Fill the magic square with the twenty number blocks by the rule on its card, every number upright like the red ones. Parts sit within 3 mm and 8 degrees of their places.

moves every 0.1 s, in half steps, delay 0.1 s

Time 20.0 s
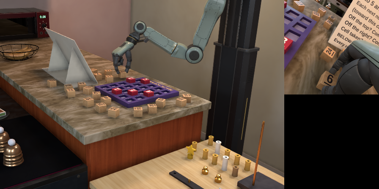C519 R476632729504600492412500453017t520532649i520583650m508553582r487549574e576609742

hold
Rt501506499m500500497r500501497
R500500498
R499496496
R504482485m500501499r500501499
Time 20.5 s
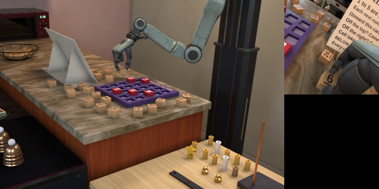C519 R476630729504600492412500453017t520532649i520583650m508553579r487550570e576609742

R512468468500498500500
R522466438500496500500
R530470413500494500500
R534478400500494500500
R538484396500494500500
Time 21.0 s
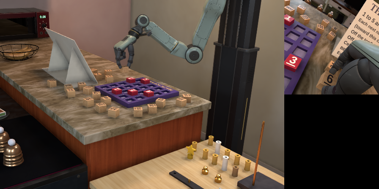C519 R481622713504600493413500451017t520532649i520583650m508554578r487551569e577609737

R536492396498494500500
R536498396498494500500
R536502396500494498500
R536504394498494498500
R536508394498494500500
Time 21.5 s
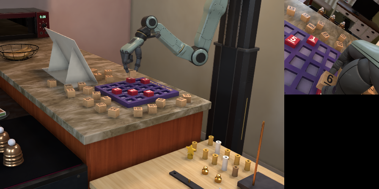C519 R492621685505600494416501446017t520532649i520583650m508554578r487551569e581610730

R536514396498492500500
R536520400498492500500
R533524406498494500500
R524526430
R514524458498498500500
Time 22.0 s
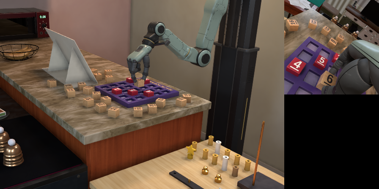C519 R501625660505600494419500441017t520532649i520583650m508554578r487551569e583610725

R505514481
hold
hold
R500500502
hold
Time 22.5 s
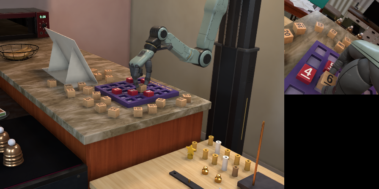C519 R502628654505600493420500441017t520532649i520583650m508554578r487551569e584610724

R502500502500498500500
hold
R502500502
R500502500
R500512500
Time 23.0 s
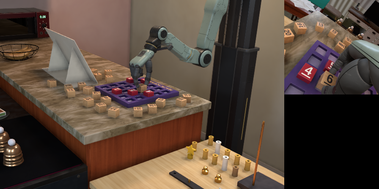C519 R503629654505600493420500440017t520532649i520583650m508554578r487551569e584610724

R500518500
R500516500
R500508500
hold
hold
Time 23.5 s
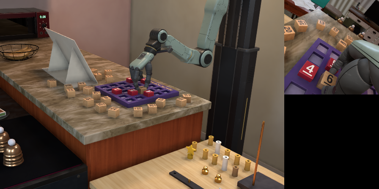C519 R503632654505600493420500440017t520532649i520583650m508554578r487551569e585610725

hold
R500502500t500503499i500497499
Rt499500500i500499500
R502502502t500499500i500501500
hold
R502500502t500499500i500501500
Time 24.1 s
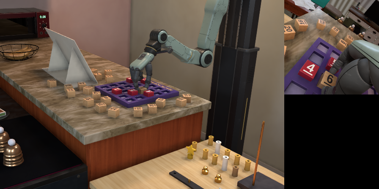C519 R503632654505600493420500440019t520531649i520584650m508554578r487551569e586610725

R502498502t500499500i500501500
R502494502t500496500i500504500
R500488502500498500500
R497482505502496500500
R490478512502492502500t500497500m500499504r500499503
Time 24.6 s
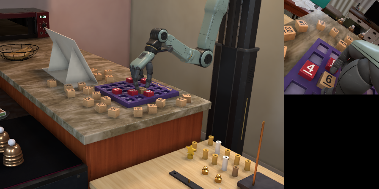C519 R503630655505600493421500439025t519527649i520588650m508554578r487551569e585610725

R470480530503480504500i500499500m500499507r500499506
R451486551507466505500m500499509r500498508
R437492567507454507500m500500507r500499506
R428498577507448509500m500500505r500499504
R427500581507446509500r500500503
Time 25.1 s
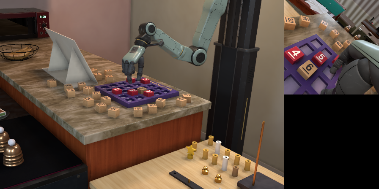C519 R492627667501600499442500419026t519525649i520588650m508552587r487549577e577608725

R425498583506444511500
R425498583506444513500
R425500585504444514500
R425504585502444512500
R425508585502446512500
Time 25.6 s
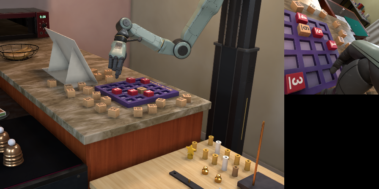C519 R468627693489599500497499400026t519525649i520588650m508552589r487549580e551598732

R432508578502450512500
R439508569500454512500
R444506562499458510500
R453506553499464508500
R460506546499470508500
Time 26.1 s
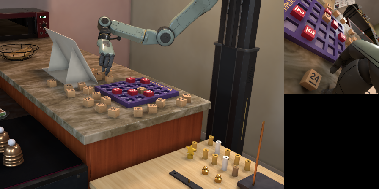C519 R451629711481598491538499408026t519525649i520588650m508552589r487549580e531582740

R462506544499474506500
R465506539499476506500
R472508532499480504500
R483506521498486502500
R493500507500494502500
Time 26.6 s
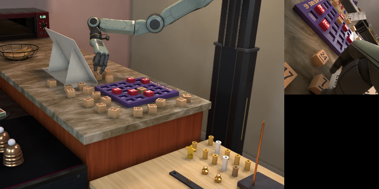C519 R443631720479597485557499418026t519525649i520588650m508552589r487549580e518566745

R500500500
hold
hold
hold
R500518500t500503500i500498500
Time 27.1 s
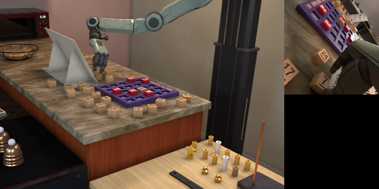C519 R443631720479597485557500418026t519525649i520588650m508552589r487549580e518566745

R500532498t500505500i500495500
R500526498t500505500
R500510500t500505500i500495500
R500502500t500504500i500495500
Rt500500499i500499500
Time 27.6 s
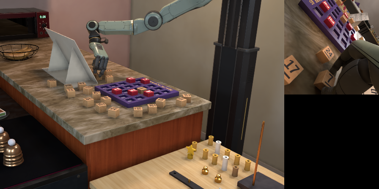C519 R443636720479597485557500418019t519530649i520583650m508552589r487549580e518565745

Rt500503499i500496499r500500499
R500500500t501506498i501494498m500500496r500500496
R500494500
R500484500r500500496
R500472500t500506499m500500496r500500497
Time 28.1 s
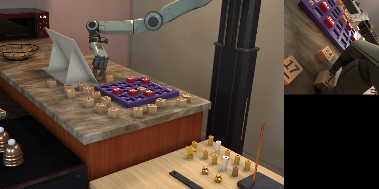C519 R442635720479597485557500418017t520531648i520582649m508552585r487549576e518565745

R502464500m500500496r500500497
R502476500r500500497
R500492500m500500496r500501497
hold
hold
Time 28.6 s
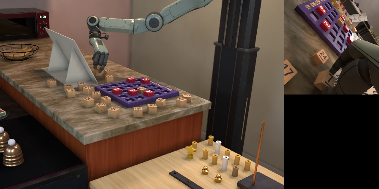C519 R443630720479597485557500418017t519531648i520582649m508553580r487549572e519566745

R506484487500508500500m500501498r500501498
R515470476500516500500
R525474464500524500500
R530484455500528500500
R532492453500530500500
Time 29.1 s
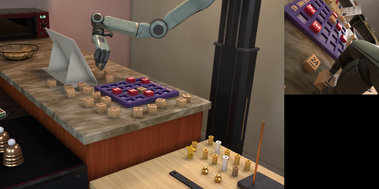C519 R447625713476597489542500409018t519531648i520582649m508554578r487551569e528579741

R531494449500534500500
R538500440500540500500
R543502433498544500500
R550506422498550500500
R554506414500558500500
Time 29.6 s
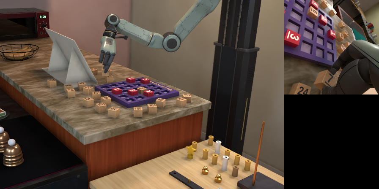C519 R458624696474597500504501400018t519531648i520582649m508554577r487551569e547595733

R556506409498560500500
R554506412498558500500
R553506414498556500500
R551506418498556500500
R549506420500554500500
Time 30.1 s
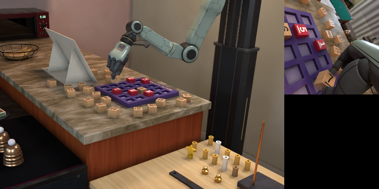C519 R473626673478597513450500413018t519531648i520582649m508554577r487551569e569605724

R549506420500552500500
R546508425500550500500
R534514443500538502500
R519518465498524502500
R508512485498512500500
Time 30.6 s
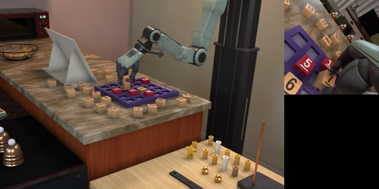C519 R484629656484597520421500439018t519531648i520582649m508554577r487551569e576606716

hold
R500500500
hold
hold
hold
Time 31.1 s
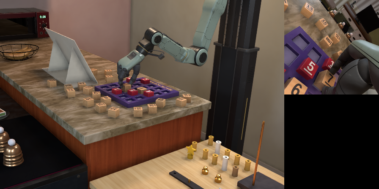C519 R484630656484597520420500440018t519531648i520582649m508554577r487551569e576606716

R500500502500498498500
R501502504499498496500
R500506502
R500510500
R500510500
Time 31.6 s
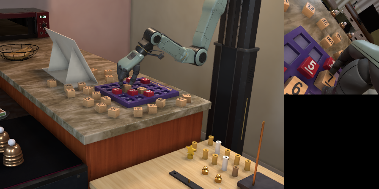C519 R484631656486597520420501439018t519531648i520582649m508554577r487551569e576606716

R500506500
hold
hold
R500502500t501504500i500496500
Rt500501500i500499500
R502502502t500499500i500501500
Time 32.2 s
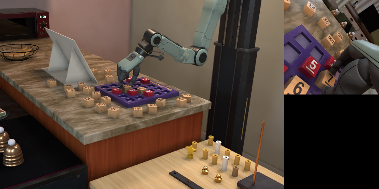C519 R484632656486597520420501439018t520531648i520582650m508554577r487551569e576607716

hold
R503498504t500499500i500501500
R505498503t500499500i500501500
R502494502t500498500i500502500
R500488500t500497500m500500501r500500501
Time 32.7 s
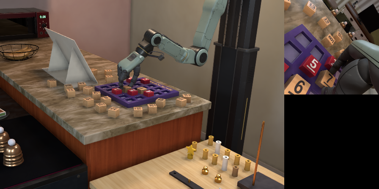C519 R485632657486597520420501439021t519529648i520585650m508554577r487551569e577607717

R497480494
R490476487498502498500t500498500m500499503r500499502
R473478465493502495500t500498500i500501500m500499506r500498505
R454484444489504491500m500500507r500499506
R441492425484504490500m500500507r500499507
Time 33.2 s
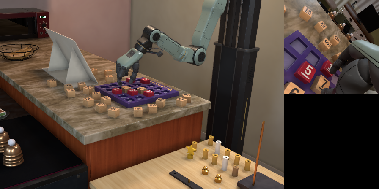C519 R482627653488598518420501440024t519526648i520586650m508553581r487549572e572605713

R433498414482504490500m500500505
R431504415482504490500r500500503
R439510422484506490500m500500502
R453518442487504494500r500500501
R470524462490502497500
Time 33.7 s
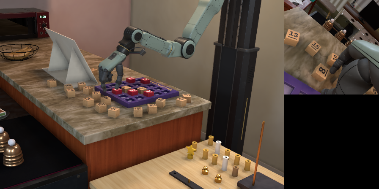C519 R464628629500600504417502444025t519525648i520587650m508552589r487549579e552589698

R487518482
hold
hold
hold
R502518500t500501500
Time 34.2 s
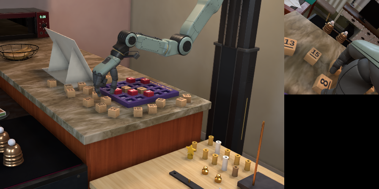C519 R462631626500600500417500445025t519525648i520587650m508552589r487549579e551588698

R502532500t500504500i500496500
R502528500
Rt500504500i500496500
R500502500t500503500i500496500
Rt500503500i500496500
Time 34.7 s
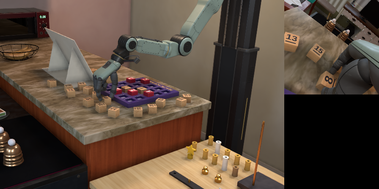C519 R462636625500600500417500445019t519530648i520583650m508552589r487549579e552589698

Rt500499500i500499500
Rt500503499i500496499m500500499r500500499
R500494500t501505499i501495499m500500496r500500496
R500486500t501507499i501494499
R500472500m500500496r500500496
R500464500m500500496r500500497
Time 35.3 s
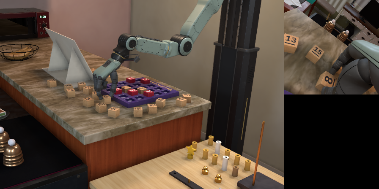C519 R462634625500600500417500445018t520530648i520582650m508553585r487549576e552589698

R500474500m500500496r500500497
Rm500500496r500501497
R500498500
Rm500501497r500501497
hold
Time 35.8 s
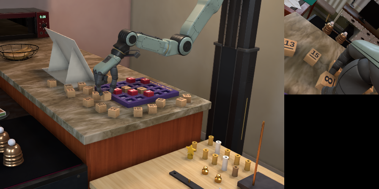C519 R462629625500600500417500445017t520531648i520582650m509553580r487550572e551588698

hold
R501488506500508500500
R502476516500520500500r500501499
R504470528500536500500
R504472540500550500500
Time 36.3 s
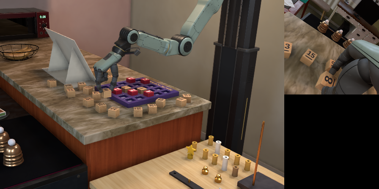C519 R462625629500600500409500458018t520531648i520582650m509554578r487551569e553589698

R504476546502560500500
R505482548502564500500
R505488548502562500500
R505498548502562500500
R505500548502564500500
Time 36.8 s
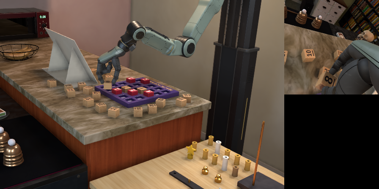C519 R463621642500600499401500514018t520531648i520582650m509554578r487551569e556590696

R505500548504564499500
R503504548504564499500
R503510548502562500500
R504518546502560500500
R504526542504554497500
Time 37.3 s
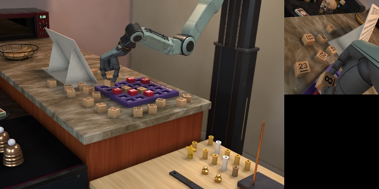C519 R464623654500600500426500567018t520531648i520582650m509554578r487551569e553586693

R502534530502536498500
R502534516502520500500
R503524506502508500500
Rt500504499i500496499
R500500500
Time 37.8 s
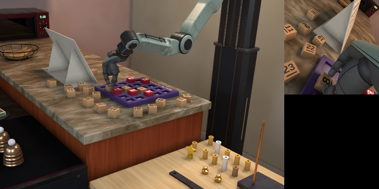C519 R465630659501600501439499580010t520536648i521576649m509554578r487551569e551585692

Rt499498501i499501501m499499512r500498511
Rt499500501i500500501
hold
Rt500503501i501496501r500500503
Rt500504500
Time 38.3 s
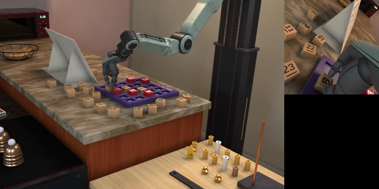C519 R465630659501600501439499579008t519537648i521576650m508552590r487549580e551585692

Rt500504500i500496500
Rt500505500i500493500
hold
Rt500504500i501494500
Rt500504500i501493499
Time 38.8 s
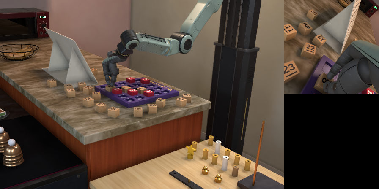C519 R465630659501600501439499579000t520542649i521568651m508553590r487549580e551585692

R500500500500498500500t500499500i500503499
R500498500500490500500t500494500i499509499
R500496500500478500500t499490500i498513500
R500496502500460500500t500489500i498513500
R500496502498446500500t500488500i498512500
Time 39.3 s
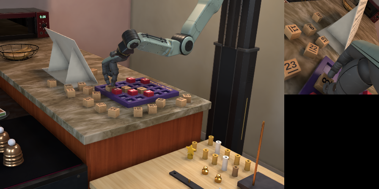C519 R465629659501600502426499568010t519536649i521576650m508553590r487549580e554589695

R500496502498440500500t500489500i499511500
R500496502498440500500
R500498500500438500500
R500498500500436500500
R498498500498436500500
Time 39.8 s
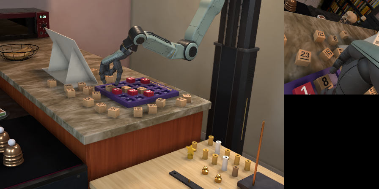C519 R465628659500600502402500521026t519525649i520587650m508553590r487549580e560596704

R498500500498438500500
R500502502498438500500
R500502502498438498500
R500502500498440498500
R498504500498446500500
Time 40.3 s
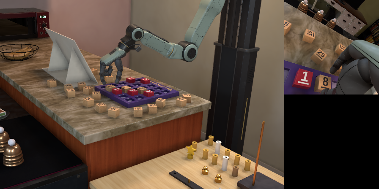C519 R464628659500600501407500463026t519525649i520587650m508553590r487549580e562600713

R498504500498460500500
R500502502500476498500
R500500500500490498500
R500500500
hold
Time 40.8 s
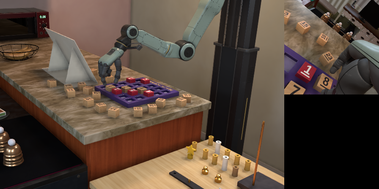C519 R464629659500600500420500440026t519525649i520587650m508553590r487549580e559600716

hold
R500518500t501504500i500498500
R500532500t500506500i500495500
R502528500
R500512500t500505500i500495500
Rt500501500i500495500
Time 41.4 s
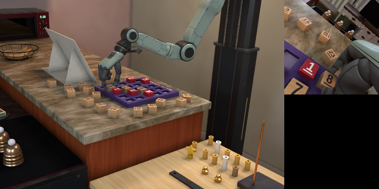C519 R464634659500600500420500440019t519530649i520583650m508553590r487549580e560600717

Ri500499500
Rt500504499i500495499m500500498r500500498
Rt501506499i501494499m500499496r500500496
R500494500t501507499i501493499
R502486500m500500496r500500496
R500472500m500500496r500500497
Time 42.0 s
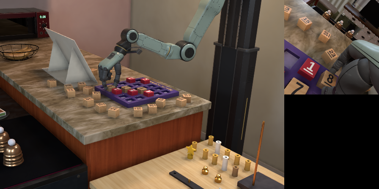C519 R464633659500600500420500440017t519531649i520582650m508552587r487549577e560600717

R500464500m500500496r500500497
R500474500m500500496r500500497
R500490500
Rm500500497r500501497
hold
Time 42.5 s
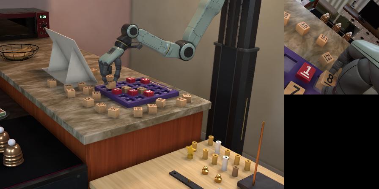C519 R465627659500600500420500440017t519531649i520582650m508552581r487549572e559599716

Rm500501498r500501498
R500504500
R500510500
R500514500
R500512500
